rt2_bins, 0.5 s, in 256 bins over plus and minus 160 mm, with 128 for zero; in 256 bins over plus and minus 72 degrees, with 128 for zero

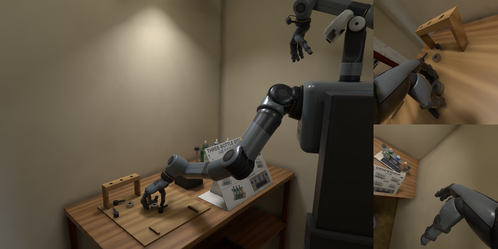R 387 116 691, -7 -39 -92, 89 39 -23, 96, tips 17 -13 122, 29 106 123, 6 107 125, -18 107 121. L 19 728 26, -1 0 -100, 52 -85 0, 49, tips 16 -14 123, 27 -80 125, 6 -80 124, -13 -40 66. Base. Camera -967 268 653, 93 29 -23, 29 -96 -1

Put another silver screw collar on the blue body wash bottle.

0 128 128 128 128 128 128 0 128 128 128 128 128 128 128 128 128 128 128 128 128 128 131 128 128 128 188 129 115 126 128 136 127 128 136 127 128 128 127 128 128 128
